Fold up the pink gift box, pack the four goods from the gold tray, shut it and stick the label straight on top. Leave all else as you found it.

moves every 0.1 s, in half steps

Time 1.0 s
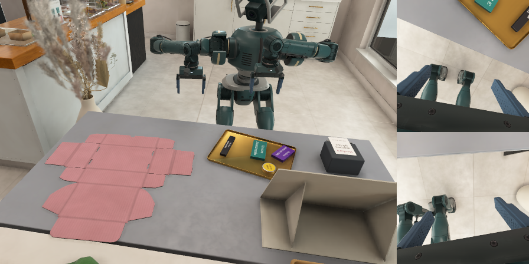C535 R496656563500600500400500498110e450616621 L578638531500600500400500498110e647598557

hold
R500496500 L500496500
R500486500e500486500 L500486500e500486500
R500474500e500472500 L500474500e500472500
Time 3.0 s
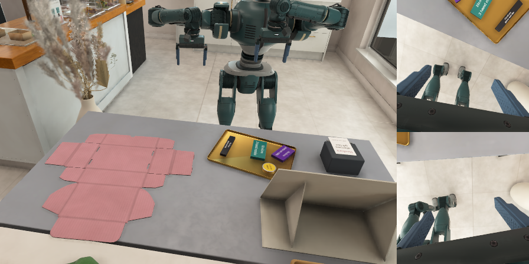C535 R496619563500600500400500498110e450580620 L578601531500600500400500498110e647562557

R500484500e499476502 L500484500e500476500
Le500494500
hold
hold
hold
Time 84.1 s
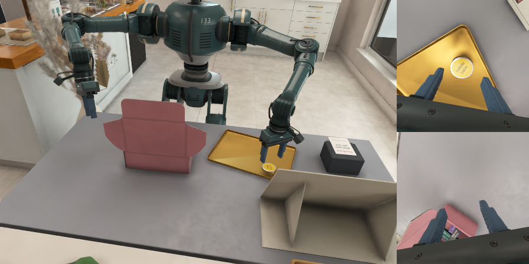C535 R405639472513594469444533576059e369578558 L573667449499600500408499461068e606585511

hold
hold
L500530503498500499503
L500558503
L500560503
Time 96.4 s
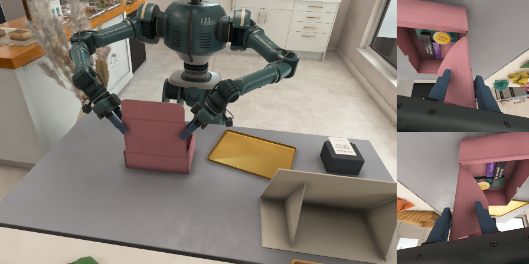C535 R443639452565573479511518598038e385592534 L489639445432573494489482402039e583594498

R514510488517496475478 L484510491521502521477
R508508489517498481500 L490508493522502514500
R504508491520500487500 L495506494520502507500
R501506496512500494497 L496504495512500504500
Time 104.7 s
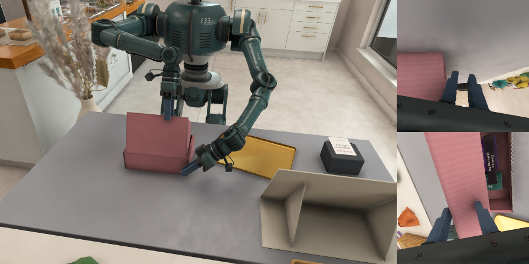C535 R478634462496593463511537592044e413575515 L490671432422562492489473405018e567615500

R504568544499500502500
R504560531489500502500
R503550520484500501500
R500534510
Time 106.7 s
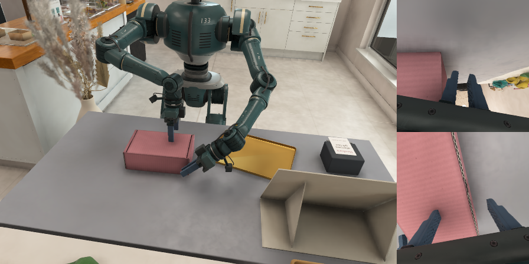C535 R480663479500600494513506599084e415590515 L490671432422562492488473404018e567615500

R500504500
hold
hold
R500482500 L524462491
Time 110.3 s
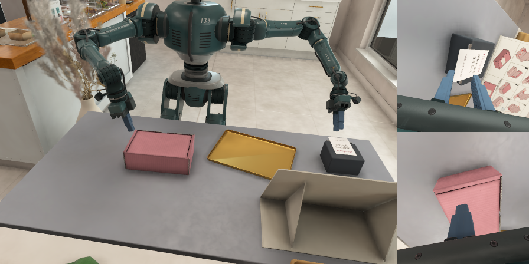C535 R442647463524597497512500599000e391587528 L648656484491570430492429430032e630579584

L500512500
L499502502501500498500
hold
hold
hold
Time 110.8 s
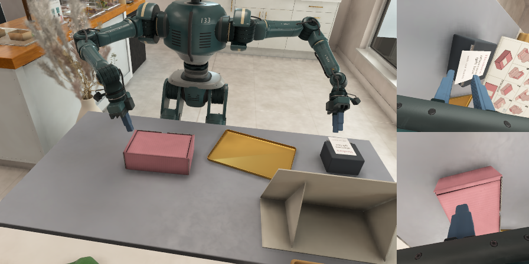C535 R442647463524597497512500599000e391587529 L648657484491571430491429430032e630580583

hold
hold
R503500500
hold
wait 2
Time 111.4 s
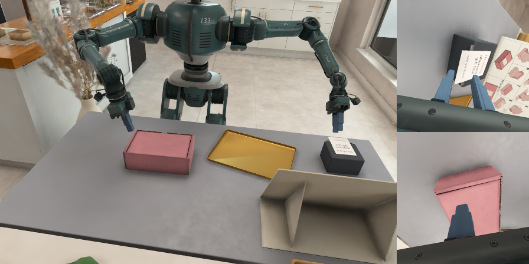C535 R442647463524597497512500599000e391587529 L648657484491571430491429430032e630580583

L503514490
L506528479
L503526477
L500518480
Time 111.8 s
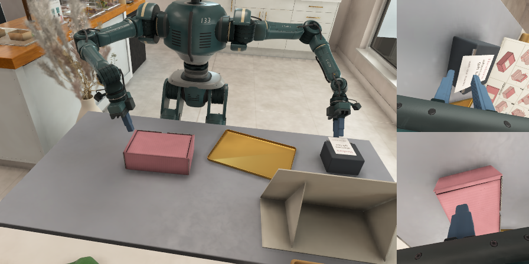C535 R442647463524597497512500599000e391587529 L648662480491571430491429430032e631582579

L498504483500498500500
L498494486500498500488
L499488494
L500484500498500499480
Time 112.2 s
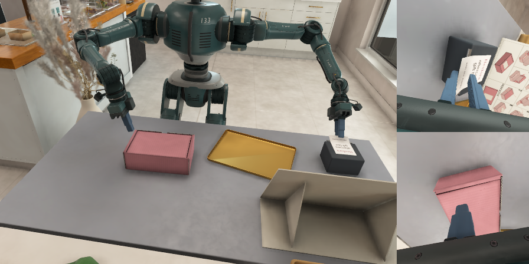C535 R442647463524597497512500599000e391587529 L648660477492571430492429430015e631582576

L500486503
L500490503500500500489
L500492500
L500494500
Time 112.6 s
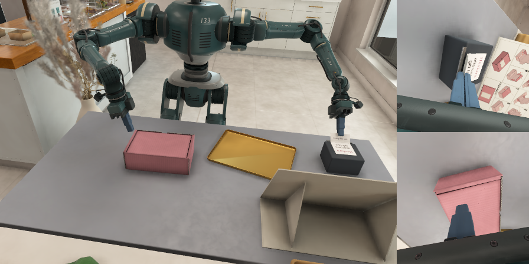C535 R442647463524597497512500599000e391587529 L648658477492570429492429430000e631581577

L500496503
L500496503
hold
hold
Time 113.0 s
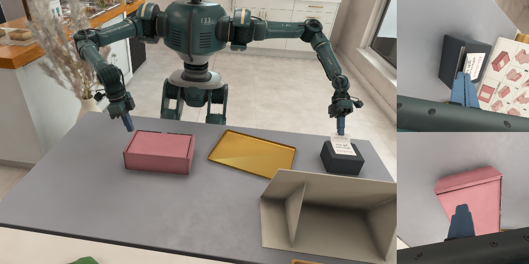C535 R442647463524597497512500599000e391587529 L648657477492570429492429430000e631580577

L501480506
L500456507
L501436508
L499424504
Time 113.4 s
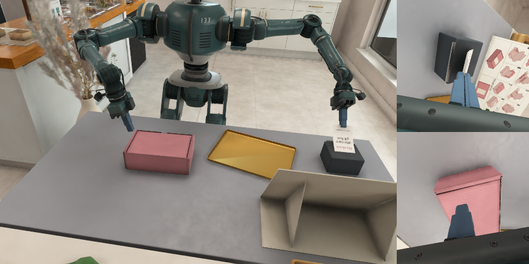C535 R442647463524597497512500599000e391587529 L648646478492571430492429430000e631576581

L498418503
L488422499
L458444483e496480505
L424470467497500500500e498476489
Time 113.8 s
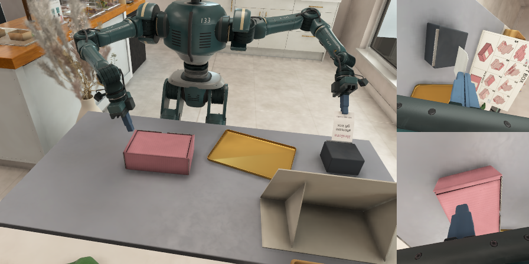C535 R442647463524597497512500599000e391587529 L642632476492571430492429430000e629570585

L406488459
L403496456497500500500
L403500456496500502500
R500500500 L402500458496500502500
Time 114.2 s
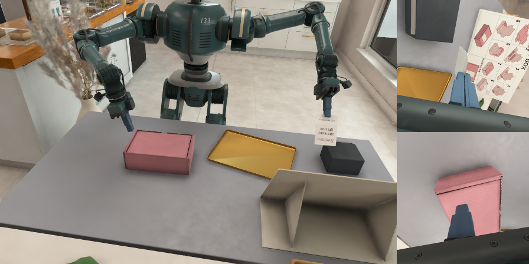C535 R442647463524597497512500599000e391587529 L620631467492569428492427432000e629562576

L402500458496500502500e505516454
L403500456e511548458
L406498456496500502500
L406498456494500501500
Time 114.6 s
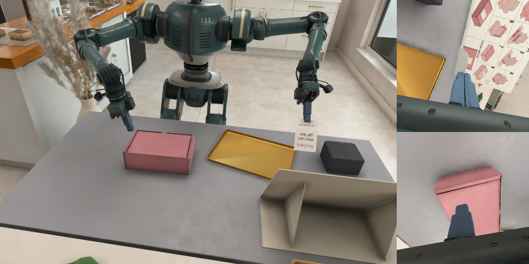C535 R442647463524597497512500599000e391587529 L598631457491567426492426434000e631570565

L404498457
L403498456496500499500
L403500459
L402500463497500500500
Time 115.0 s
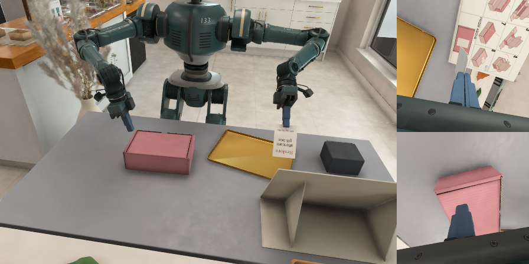C535 R442647463524597497512500599000e391587529 L576630447491565425492424435000e629583549

L399500471496500502500
L397502477496500502500
L398504485496500499500
L405504493496500499500
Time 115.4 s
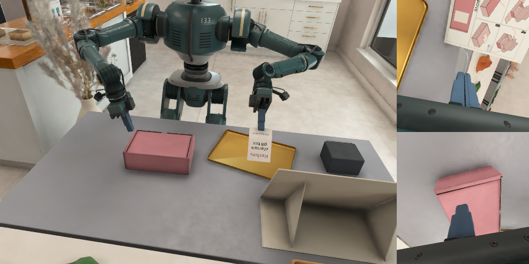C535 R442647463524597497512500599000e391587529 L554631443491563423492422438000e621596532

L410504502494500501500
L414506507
L416508514497500500500
L417506520494500501500e448530456
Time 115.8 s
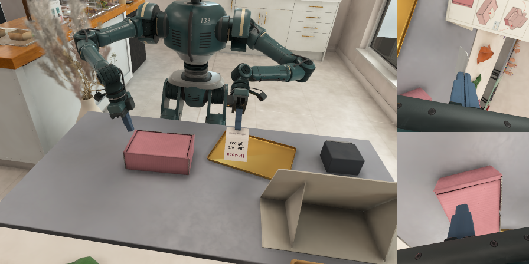C535 R442647463524597497512500599000e391587529 L535632445491560421493420440000e609606521

L418506525
L419508527497500500500
L421508528496500502500e443502456
L421510531496500502500e445458443
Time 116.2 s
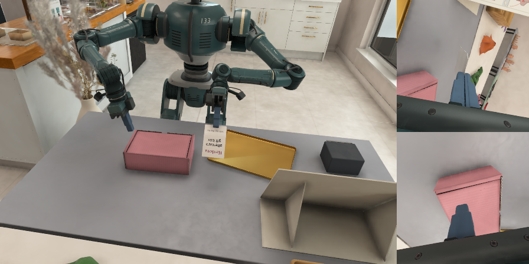C535 R442647463524597497512500599000e391587529 L517634451490557419494418443000e597610511

L421506531496500499500e437442437
L423508529496500499500e428450443
L423508529497500500500e422466453
L421508531497500500500e418480463
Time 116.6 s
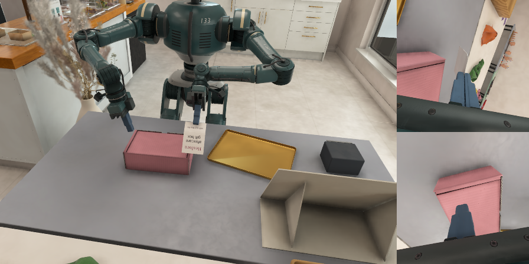C535 R442647463524597497512500599000e391587529 L499635458490555417494416446000e581600499

L420508532497500500500e412490471
L421508531497500500500e410496479
L421508531496502502500e408480483
L421508531494502501500e401460485
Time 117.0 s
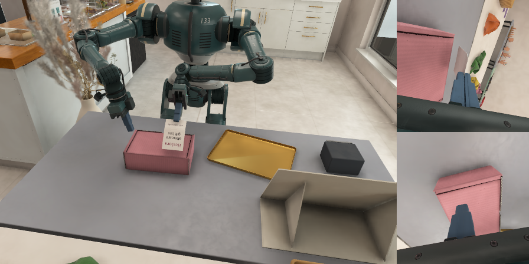C535 R442647463524597497512500599000e391587529 L481637464490552415494414449000e561597493

L421508531e395454493
L425506529497500500500e399452501
L455504516e436470504
L486502505
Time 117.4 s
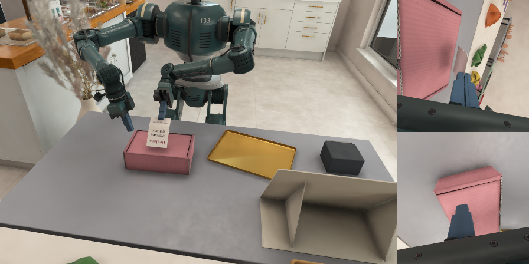C535 R442647463524597497512500599000e391587529 L468639469490550414494413451000e541588492

hold
hold
L500516497500500500500e492494501
L501530496e486492502
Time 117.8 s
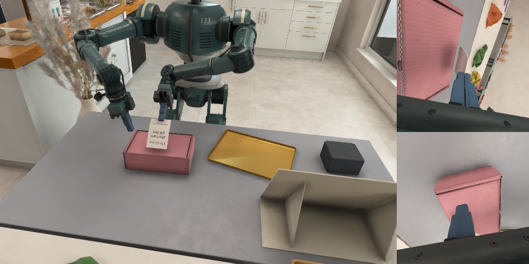C535 R442647463524597497512500599000e391587529 L469641469490550414494413451000e541587492

L500530497500498500500e486494502
R504500498 L500524500e482496504
R527506491 L501526508e482496504
R553516483 L503530515e485502503
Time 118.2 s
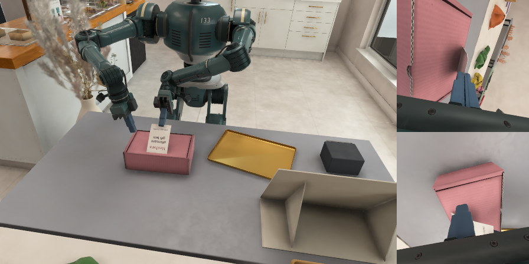C535 R446648462525597497512500599000e392588527 L469647470491550414495413451000e537586493

R567518478 L502536517e486518505
R567516478 L501538518
R564520478 L501536516
R563526480 L500532510
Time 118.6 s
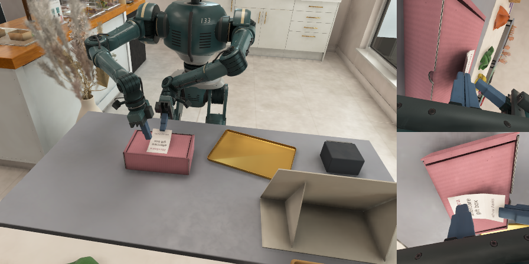C535 R461652457524597498512500599000e404590520 L469655473491550414495413451000e534590494

R559534485 L501526506
R551542489 L502518504
R530540493
R508534499
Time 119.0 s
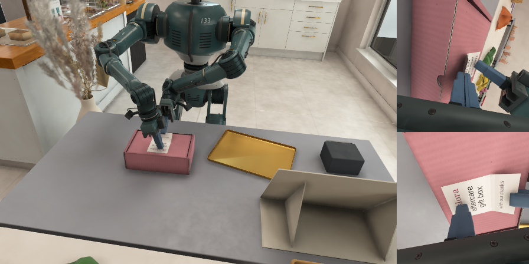C535 R470661455524597498512500599000e413595516 L469658474490550414495413451000e534593495

R497520500
R499510502500498500500
R498498506
R499486514
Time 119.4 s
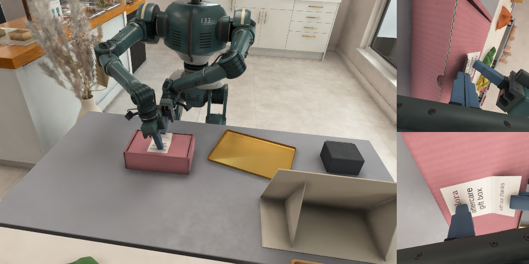C535 R470661456524597498511500599000e413595516 L469658474491550414495413450000e534593495

R503486535
R507498553e459486517
R504514538e477498510
R500520513500500500500
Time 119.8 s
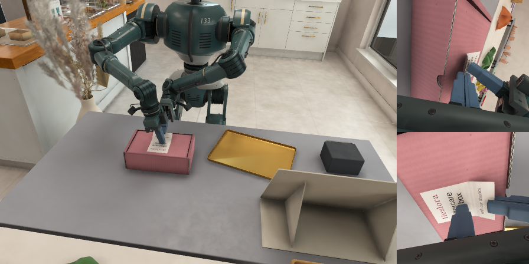C535 R471661464524597498511500599000e407593519 L469658474491550414495413450000e534593495

R500516500 L500502500
R500512500
R500514500
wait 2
L500500500500500500510
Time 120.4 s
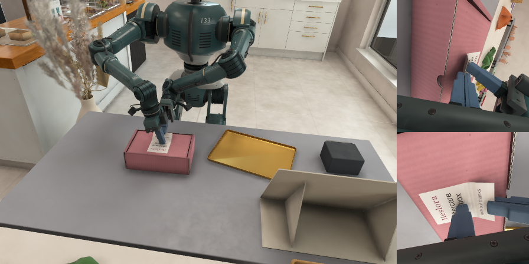C535 R471661464524597497511500599000e407594519 L469658474491550414495413451000e534593495

hold
hold
hold
L499498504
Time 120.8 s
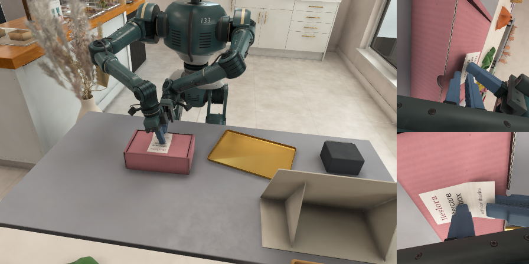C535 R471661464524597497511500599000e407594519 L469658474491549414495413451010e534593495

L500494513e493486500
L511488521500500500510e497480498
L527480528e501466496
R500506503 L549466528500500500522e517452491
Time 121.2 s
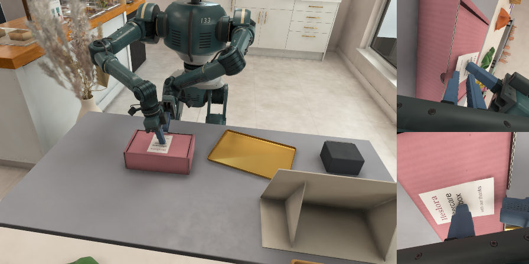C535 R471661464524597497511500599000e407594519 L472655479490550414495413451019e533589494

R501492508 L573454523e544446486
R504486528 L588450514501500498516
R506490552 L590450503
R506508552 L570464498500498500500
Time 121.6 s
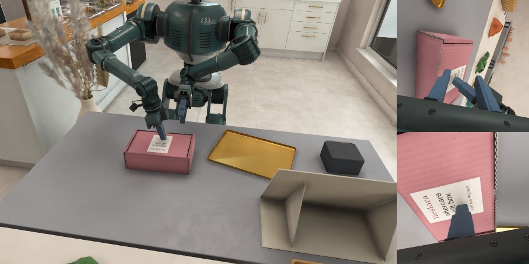C535 R472660470524597497511500599000e403593521 L490645482490550414494413450044e546577492

R502522527 L532484497
R501524506
R500514500
R500516500 L501502498
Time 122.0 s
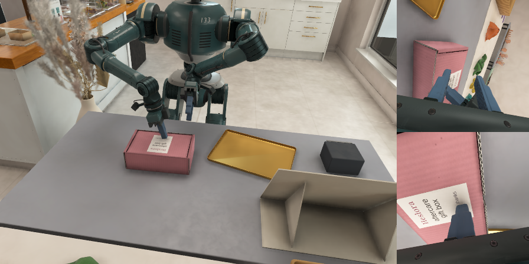C535 R472662474525597497511500599000e402594522 L494643482490550414495413451044e550575491

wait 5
L500502497
hold
L501502496
hold
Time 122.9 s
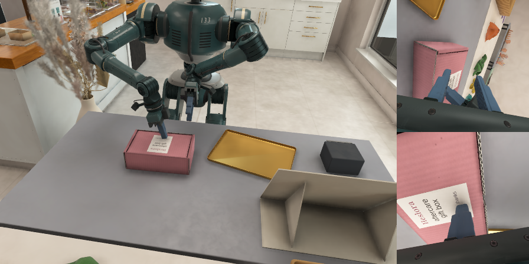C535 R472662474524597497511500599000e402594522 L494643482491550414495413450044e550575491

hold
R496480499500500500510 L498496499500500500506
R491446498500500500520 L498492499500500500512
R490440497 L500490500
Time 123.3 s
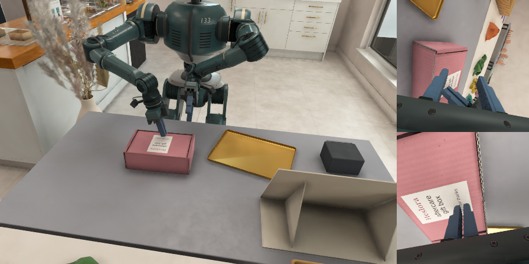C535 R471656473524597497511500599009e400591522 L494642481491550414495413450056e551575491

R484460501500500500526 L502490501500500500506
R481472498 L500492500
R481474498503500500523 L500492500500500500506
R481474498 L500490500
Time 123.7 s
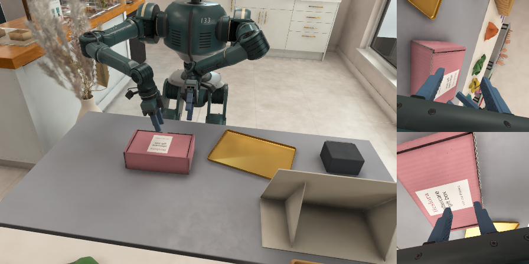C535 R467649473524597498511500599044e397587524 L494640482491550414495413450068e551573491

R481474498500500500521 L500490500500500500506
R481474498 L500492500
R481474498500500500521 L500492500500500500506
R481474498 L500492500
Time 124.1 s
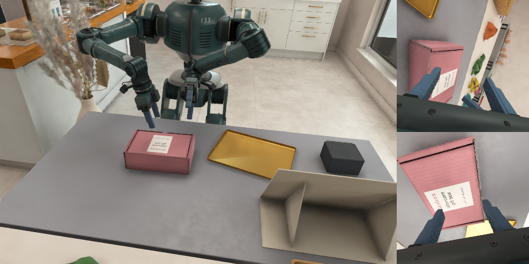C535 R463643473524597497511500599074e395585525 L494638482491550414495413450080e552572492

R483476499 L500492500
R487486500 L500494500
R496496499
hold
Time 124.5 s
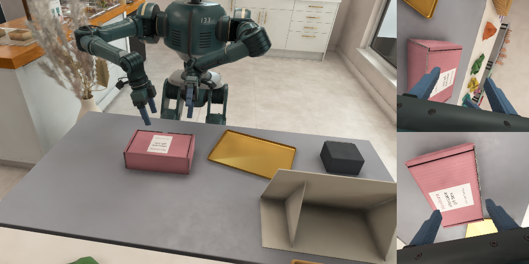C535 R460639473524597498511500599080e393583526 L494637482490550414495413450080e552571492

hold
hold
hold
L499500502
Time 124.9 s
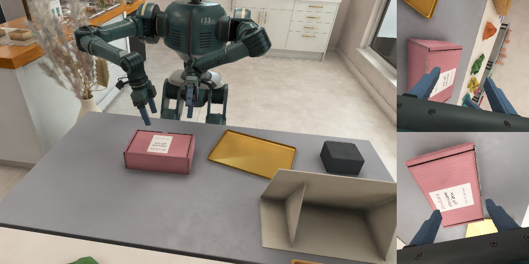C535 R460639473524597498511500599080e393583526 L494637482490550414495413450080e552571492

hold
hold
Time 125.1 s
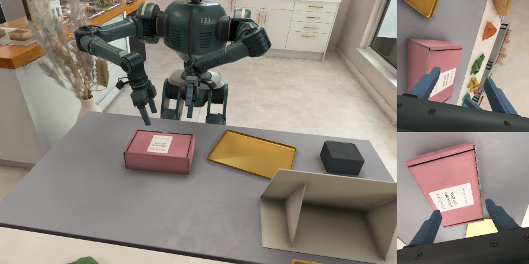C535 R460639473524597498511500599080e393583526 L494637482491550414495413450080e552571492

hold
hold
hold
hold
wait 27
done
